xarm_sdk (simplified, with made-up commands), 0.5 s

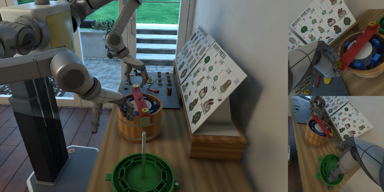R 462 -409 1056, 0 0 -100, 68 73 0, 104, tips 9 -10 133, 25 112 135, 6 113 135, -11 113 131. L 474 -15 1000, 0 0 -100, -100 1 0, 41, tips 14 -21 134, 25 -79 135, 7 -78 135, -11 -43 71. Base. Camera 637 -931 1463, -11 86 -50, 99 14 2
right.set_servo_cartesian([461.6, -408.7, 1056.1, 180.0, -0.1, 136.9])
right.set_gripper_position(850)
right.move_thumb(8.7, -10.1, 133.0)
right.move_index(24.9, 112.3, 134.9)
right.move_middle(6.5, 112.7, 135.3)
right.move_ring(-11.4, 113.2, 131.3)
left.set_servo_cartesian([474.5, -14.7, 999.9, 179.8, -0.2, -90.3])
left.set_gripper_position(336)
left.move_thumb(13.8, -21.3, 133.8)
left.move_index(25.4, -79.3, 135.4)
left.move_middle(6.7, -77.6, 135.3)
left.move_ring(-11.1, -43.4, 71.5)
base.move(0.0, 0.0, 0.0)

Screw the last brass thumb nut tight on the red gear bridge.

right.set_servo_cartesian([461.4, -408.7, 1056.1, 180.0, -0.1, 136.9])
right.move_thumb(8.8, -9.9, 133.1)
right.move_index(24.9, 112.2, 134.9)
right.move_middle(6.5, 112.7, 135.4)
right.move_ring(-11.4, 113.0, 131.4)
left.set_servo_cartesian([474.1, -15.1, 990.2, 179.9, -0.1, -90.4])
left.set_gripper_position(282)
left.move_thumb(14.1, -26.1, 133.7)
left.move_index(25.4, -73.6, 135.4)
left.move_middle(6.8, -74.1, 135.4)
left.move_ring(-11.4, -43.4, 71.3)
base.move(0.1, 0.0, 0.0)
